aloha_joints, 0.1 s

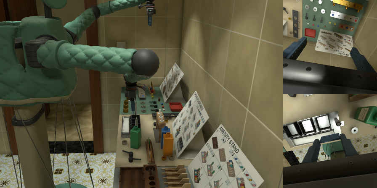R joints 93 28 -116 127 -108 70 103, 531 0 198, 7 -1 -100, 0 -100 1, 51. L joints 148 71 -131 96 107 -104 20, 673 621 663, 0 0 -100, 0 100 0, 110. Torso joints 842. Base. Camera 517 -1446 835, 4 93 -35, 100 -4 1
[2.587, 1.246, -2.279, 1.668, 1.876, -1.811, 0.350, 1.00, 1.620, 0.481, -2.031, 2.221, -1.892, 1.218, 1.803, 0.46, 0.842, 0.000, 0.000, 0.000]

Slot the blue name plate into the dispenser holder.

[2.586, 1.245, -2.272, 1.668, 1.877, -1.815, 0.353, 1.00, 1.543, 0.421, -2.061, 2.174, -1.977, 1.197, 1.853, 0.37, 0.839, 0.000, 0.000, 0.000]
